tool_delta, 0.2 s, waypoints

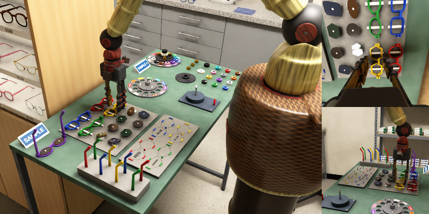R -163 718 1094, 1 100 0, -87 1 50, 45. Base. Camera 754, 2 55 83, 100 -3 0

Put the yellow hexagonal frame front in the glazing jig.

R500502510499500500483 B500500500
